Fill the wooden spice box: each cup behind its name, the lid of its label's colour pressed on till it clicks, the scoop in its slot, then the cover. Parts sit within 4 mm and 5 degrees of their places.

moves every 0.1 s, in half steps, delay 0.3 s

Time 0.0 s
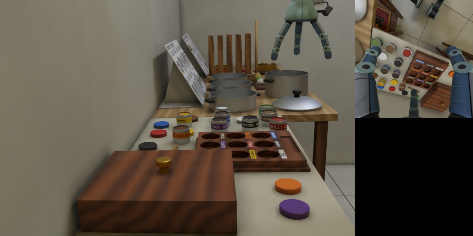C516 R588531507501600500476500403142t500418647i571541647m429541647e670440497

hold
B503501500
B513505500
B525510500
B537516500
B546519500
B553522500
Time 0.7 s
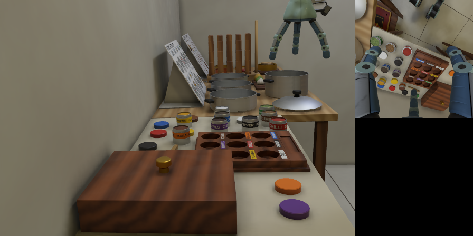C516 R585530506500600500476500403142t500418647i571541647m429541647e668440497

B556523500
B557524500
B555523501
B550521501
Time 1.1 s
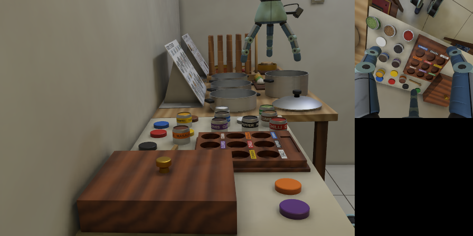C516 R562530503500600500476500403142t500418647i571541647m429541647e648440494

B542517500
B533513500
B521509500
B509504500
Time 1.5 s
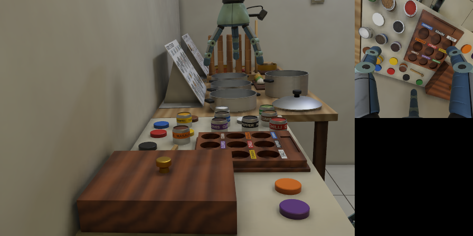C516 R539531499501600500476500403142t500418647i571541647m429541647e622440490

hold
hold
hold
hold
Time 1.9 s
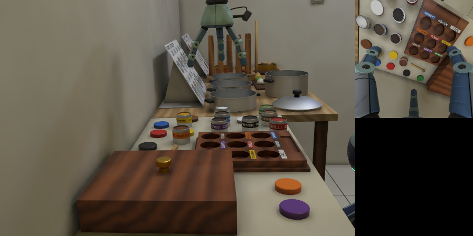C516 R528531497501600500476500403142t500418647i571541647m429541647e611441488

hold
hold
hold
hold
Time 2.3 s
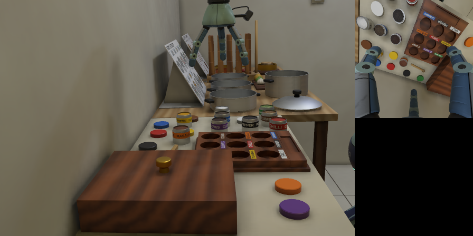C516 R529531497501600500476500403142t500418647i571541647m429541647e612440488

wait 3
R506502509t500503500i497498500m503498500
R515506517499502502500t500512500i490494500m510494500
R525510528i490494500m510494500
R531512537500504500500t500510499i491495499m509495499
R537516546t500506500i491495500m509495500
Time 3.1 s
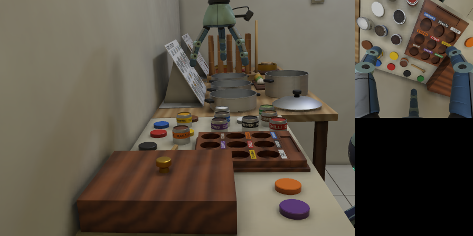C516 R530531499500600500475500403142t500421647i568539647m432539647e612440489

R545520553501504498500t500505500i490495500m510495500
R548520555501506498500t500505500i490494500m510494500
R550520556502506501500t500507500i490494500m510494500
R549524558502504501500t500508500i490494500m510494500
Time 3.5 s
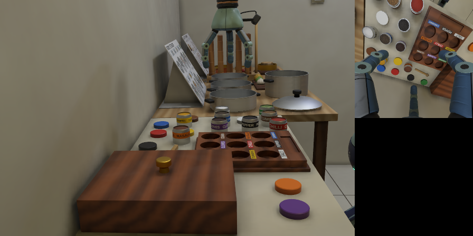C516 R537534507500600499473499404113t500434647i555532647m445532647e616439489

R547524556501504498500t500508500i490494500m510494500
R545524555501504498500t500508500i496498500m504498500
R546526554503504499500t500509500i496498500m504498500
R548528555503506499500t500509500i497498500m503498500
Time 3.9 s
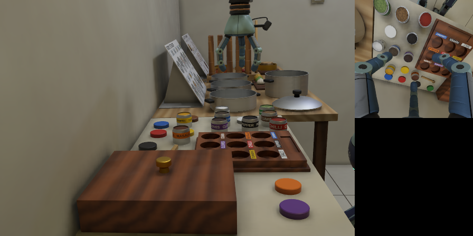C516 R548539520499600499470499405088t500443647i543525647m457525647e620438489

R546530554501506498500t500500499i498499500m502499500
R545532555501504498500t500509499i486492497m514492497
R545534555501504498500t500505500i499499500m501499500
R543536552502504501500
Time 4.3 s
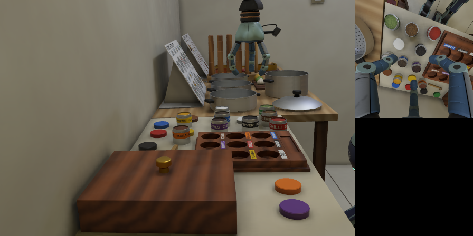C516 R558545532500600500466499406074t500453647i538522647m462522647e621438490

R544540550503504499500
R541544548501504498500
R538550544501504498500
R533552538503504499500
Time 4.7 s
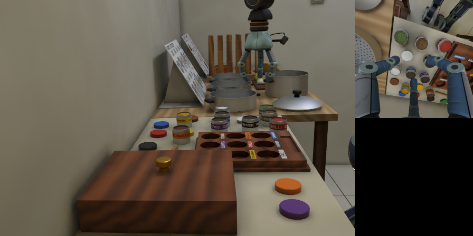C516 R567552543500600499464499407064t500458646i534519646m466519646e619439493

R525552531
R518548521500502500500
R511542512
R504530505
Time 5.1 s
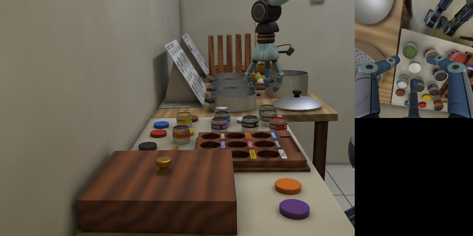C516 R576564553500600500461500408068t500458646i536521647m464521647e614441500

R502518501
hold
R500502500
hold
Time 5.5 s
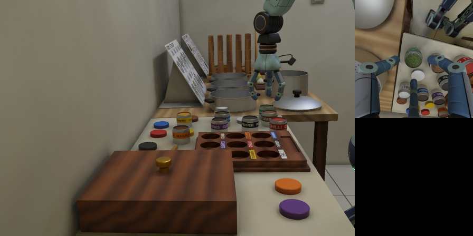C516 R578572555500600499460499408068t500458646i536521647m464521647e610444507

hold
R500512500
R499528502
R499540502
R499542502t500506500i494497500m506497500
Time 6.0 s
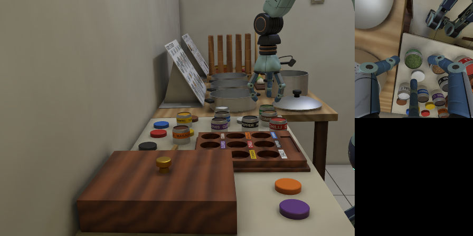C516 R578573555500600499460499408068t500458646i536521647m464521647e610444507

R500532500t500503500i495498499m505498499
R500522500t500515496i481489494m519489494
Rt500505500i496497500m504497500
R500502500t500503501i502501501m498501501
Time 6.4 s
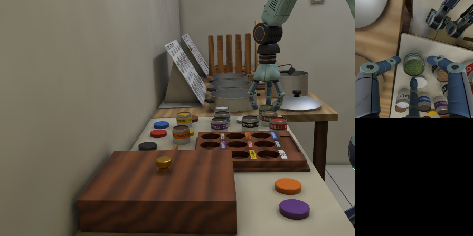C516 R577580556500600499460499408065t500459647i535520647m465520647e606447512

Rt500510498i486493496m513493496
Rt500523491i470483485m530483485
Rt500529486i463478476m537479477
Rt500525489i467481481m532482482
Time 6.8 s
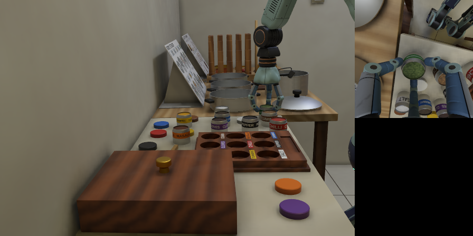C516 R577583556500600499460499408051t500466647i529517646m471517646e604449513

R500496500t500521491i472484485m528485486
R500482500t500519493i474485487m525486488
R498464496t500517493i476486488m524487489
R489444484t500516494i477487489m523488490
R478430467
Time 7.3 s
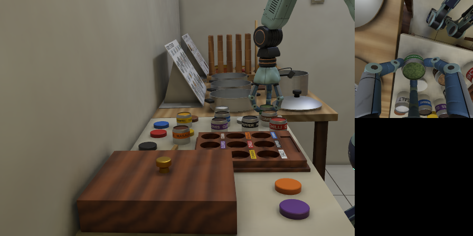C516 R577583556500600499460499408047t500468646i527516646m473515646e604449513

R466436445i476487489m523489490
R454450427
R446470418
R442486413
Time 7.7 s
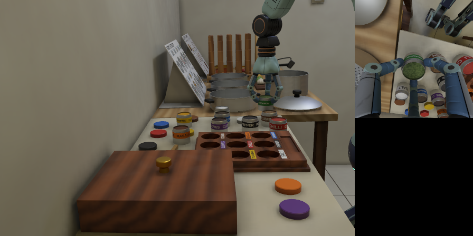C516 R576574553500600500460500408047t500468646i527516646m473515646e610444505

R442496410
R442500410
R442500410
R442500410
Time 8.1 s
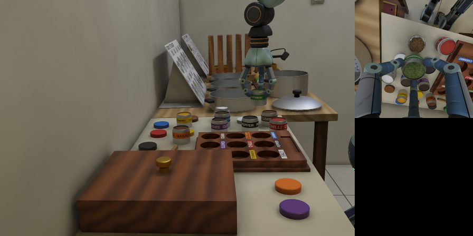C516 R564564535500600501460501408047t500468646i527516646m473515646e613441496

R442502410
R440502409
R440502409
R442502410
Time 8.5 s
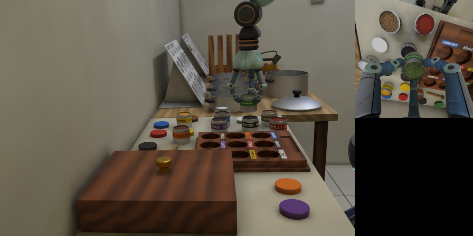C516 R551564515501600501460501408047t500468646i527516646m473515646e611441492

R440504409
R440506409
R442506410m523490491
R442508410
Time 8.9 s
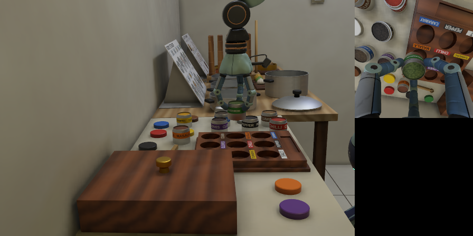C516 R539564495501600501460501408047t500468646i527516646m473515646e604443489

R442512410
R446518415
R455526433
R468530453
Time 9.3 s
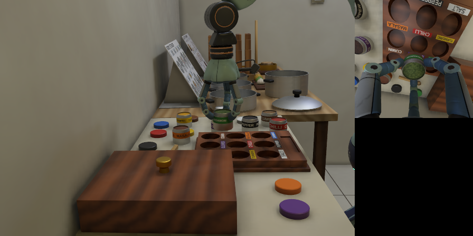C516 R526565476501600501460501408047t500468646i527516646m473515646e594448484

R484524477
R495516492
R500508500
Rt500516494i476488489m522491491
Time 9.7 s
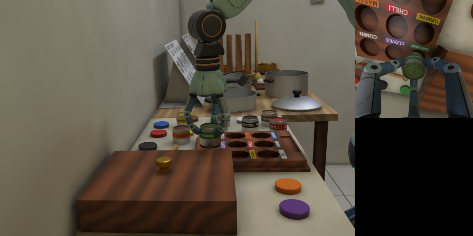C516 R517569462501600501460501408047t500468646i527516646m473515646e584455477

hold
hold
R501510498
R501520498i476487488m523491490
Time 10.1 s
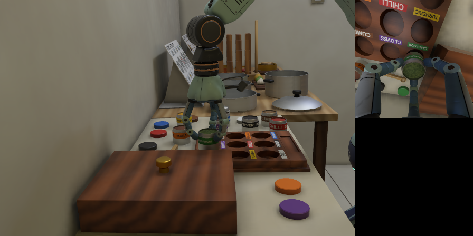C516 R516572460500600500460500408047t500468646i527516646m473515646e583456477

R501522498
R501522498
R501524498
R501526498t500512496i481490492m518492494
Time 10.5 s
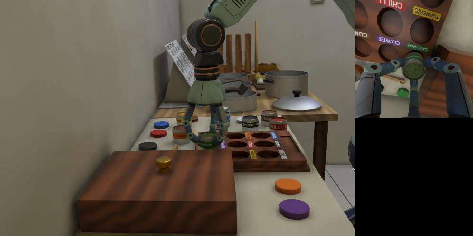C516 R516575459500600500460500408047t500468645i527516646m473516646e582457477

R500518500t500504499i493496498m506497498
R500508500t500499500i501500500m499500500
R500504500t500497500i502501500m497501500
Rt500496500i503502500m496502500
